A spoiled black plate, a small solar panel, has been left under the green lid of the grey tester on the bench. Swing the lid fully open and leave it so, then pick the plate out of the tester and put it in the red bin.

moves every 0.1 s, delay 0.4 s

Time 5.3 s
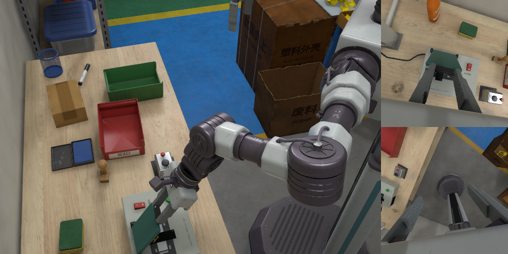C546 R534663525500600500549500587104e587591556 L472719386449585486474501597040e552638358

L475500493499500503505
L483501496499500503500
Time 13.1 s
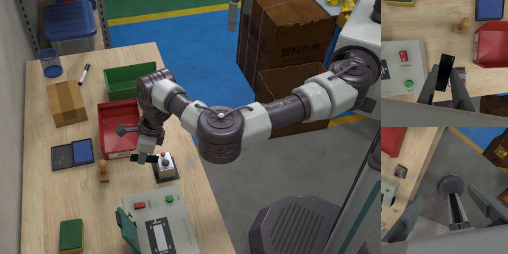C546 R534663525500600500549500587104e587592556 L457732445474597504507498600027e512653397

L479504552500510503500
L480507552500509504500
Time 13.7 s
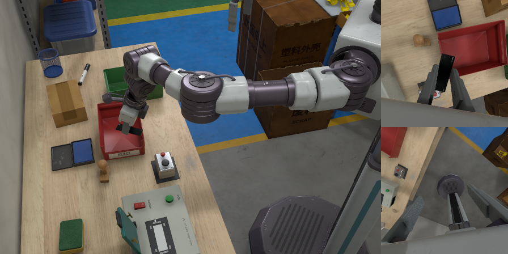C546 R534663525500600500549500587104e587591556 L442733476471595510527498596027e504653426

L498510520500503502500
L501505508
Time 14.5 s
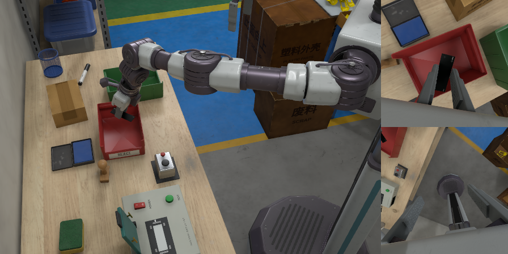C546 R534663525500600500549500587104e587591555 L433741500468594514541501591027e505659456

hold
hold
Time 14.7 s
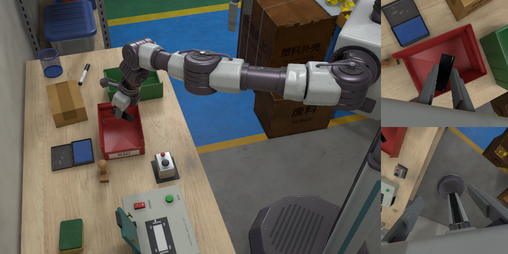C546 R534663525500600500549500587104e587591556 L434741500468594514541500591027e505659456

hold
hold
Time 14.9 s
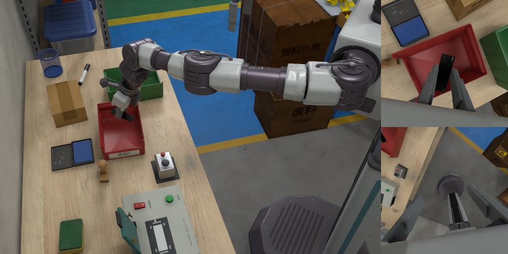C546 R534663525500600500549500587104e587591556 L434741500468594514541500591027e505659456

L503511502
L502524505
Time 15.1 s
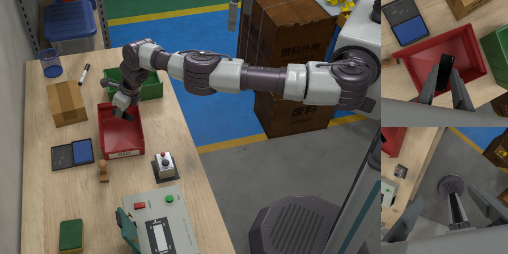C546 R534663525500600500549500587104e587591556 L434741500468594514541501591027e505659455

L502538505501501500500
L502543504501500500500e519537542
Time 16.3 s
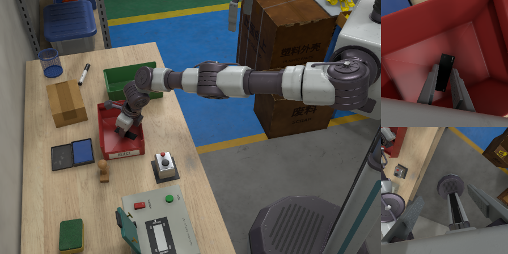C546 R534663525500600500549500587104e587591556 L433767502468594515541499591027e515680472

hold
L504498499
hold
L504496498
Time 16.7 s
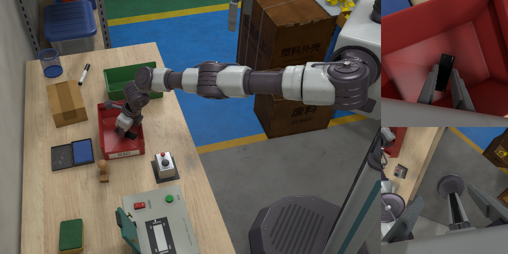C546 R534663525500600500549500587104e587591556 L433767502468594515541499591027e514680472

L504487498e493487494
L504475498e485472484
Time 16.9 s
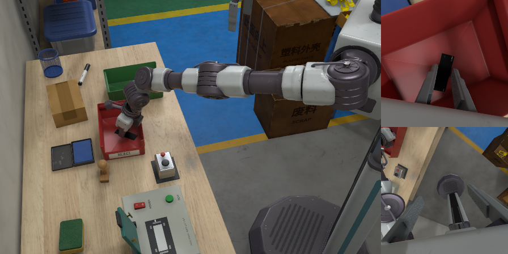C546 R534663525500600500549500587104e587591556 L433767502469594515542499591034e514680472

L505460499e480459474
L508451498
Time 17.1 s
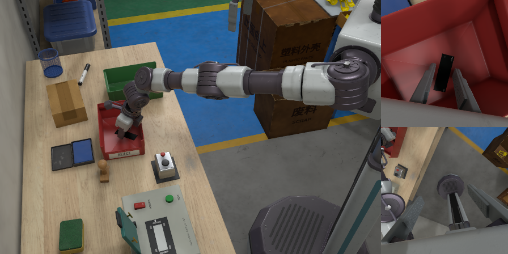C546 R534663525500600500549500587104e587591556 L433767502469594515541499591039e514680472

L510445497
L512445496499500500531
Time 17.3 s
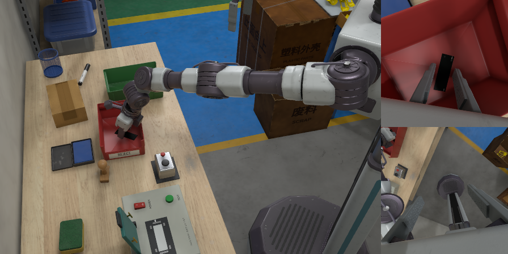C546 R534663525500600500549500587104e587591556 L433766502469594515541499591039e513678471

L515448495
L518453494
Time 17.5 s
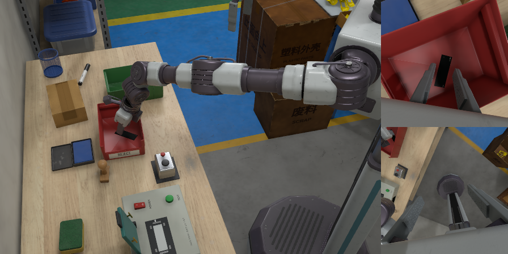C546 R534663525500600500549500587104e587591556 L433759502468594515541499591039e509670465

L518464493e499473482
L516474494
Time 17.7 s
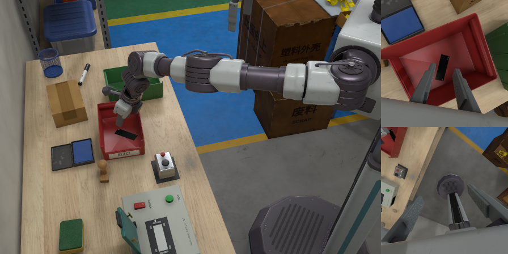C546 R534663525500600500549500587104e587591556 L434748502468593515541499591039e506660457

L511487496
hold
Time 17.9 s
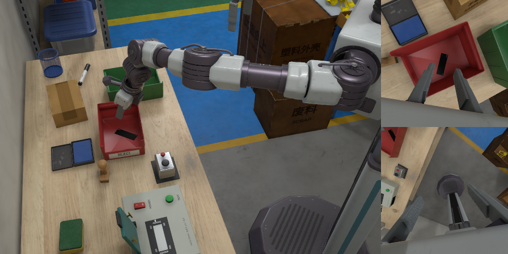C546 R534663525500600500549500587104e587591556 L436737501467593515541500591047e504652452

L502500500500500499500
hold
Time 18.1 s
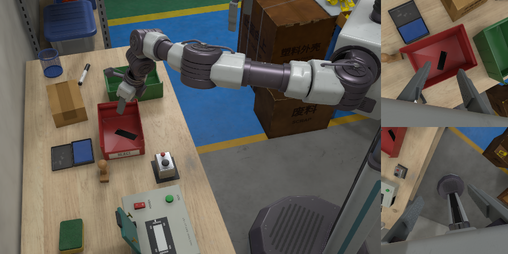C546 R534663525500600500549500587104e587591556 L439730500467593515542500591064e504646446

hold
hold
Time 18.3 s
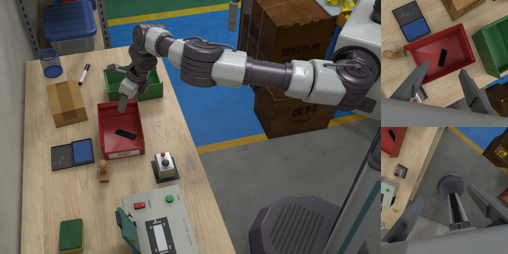C546 R534663525500600500549500587104e587591556 L442726499467593515541500591070e504644444

hold
hold
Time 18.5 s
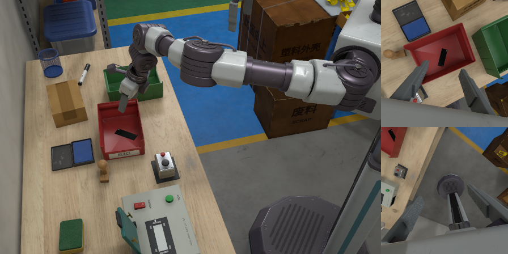C546 R534663525500600500549500587104e587592556 L442726499468594515541500591070e504644444

L502499500
hold
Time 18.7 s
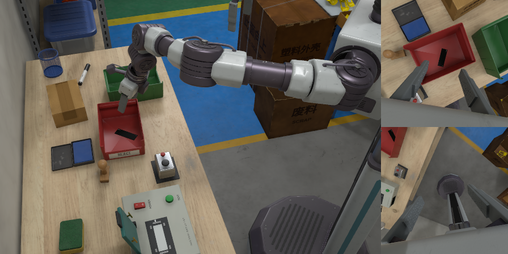C546 R534663525500600500549500587104e587592556 L441727499468594515541500591070e504644444

hold
hold
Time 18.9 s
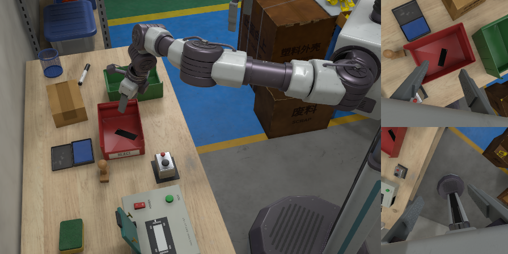C546 R534663525500600500549500587104e587591556 L442726499468594515541500591070e504644444

hold
hold
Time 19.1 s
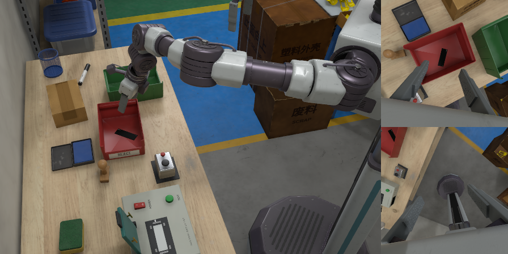C546 R534663525500600500549500587104e587591556 L442726499468594515541500591070e504644444

hold
hold
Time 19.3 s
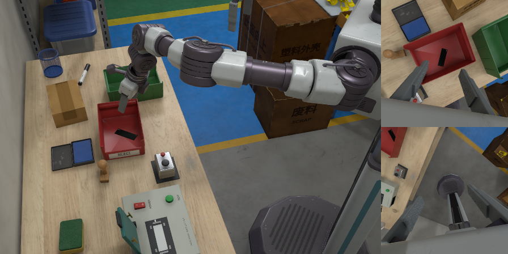C546 R534663525500600500549500587104e587591556 L442727499468594515541500591070e504644444

hold
hold
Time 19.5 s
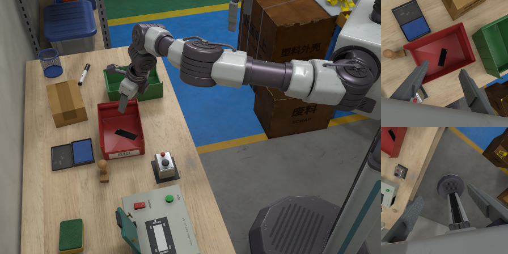C546 R534663525500600500549500587104e587591556 L442727499468594515541500591070e504644444

done
